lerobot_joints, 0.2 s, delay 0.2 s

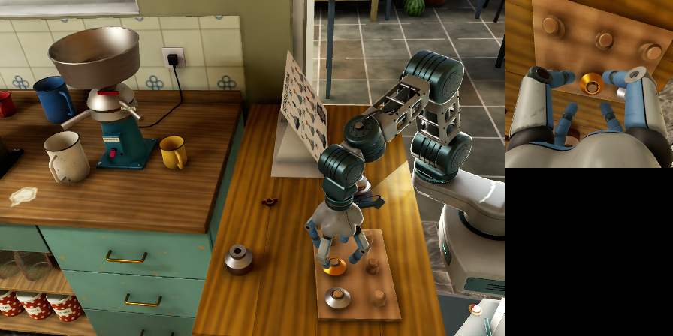R joints 28 -77 16 101 0 63 -17, 452 211 938, -1 -1 -100, 39 92 -1, 70, tips 0 -45 157, 45 0 157, 0 45 157, -45 0 158. Torso joints 547. Base. Camera 442 922 1769, 21 -75 -63, -97 -22 -7
{"j1.pos": 27.6, "j2.pos": -77.1, "j3.pos": 16.4, "j4.pos": 101.0, "j5.pos": -0.3, "j6.pos": 63.1, "j7.pos": -17.4, "grip.pos": 44, "thumb_x.pos": 0.0, "thumb_y.pos": -44.6, "thumb_z.pos": 157.0, "index_x.pos": 44.7, "index_y.pos": 0.0, "index_z.pos": 157.5, "middle_x.pos": 0.0, "middle_y.pos": 44.5, "middle_z.pos": 157.2, "ring_x.pos": -45.0, "ring_y.pos": 0.0, "ring_z.pos": 157.8, "t1.pos": 546.7, "forward.pos": 0.0, "left.pos": 0.0, "turn_left.pos": 0.0}

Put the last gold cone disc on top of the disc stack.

{"j1.pos": 26.4, "j2.pos": -76.9, "j3.pos": 17.8, "j4.pos": 100.4, "j5.pos": -0.1, "j6.pos": 61.9, "j7.pos": -16.6, "grip.pos": 44, "thumb_x.pos": 0.0, "thumb_y.pos": -45.1, "thumb_z.pos": 156.9, "index_x.pos": 45.4, "index_y.pos": 0.0, "index_z.pos": 157.4, "middle_x.pos": 0.0, "middle_y.pos": 45.4, "middle_z.pos": 157.2, "ring_x.pos": -45.9, "ring_y.pos": 0.0, "ring_z.pos": 157.8, "t1.pos": 546.8, "forward.pos": 0.2, "left.pos": 0.0, "turn_left.pos": 0.0}
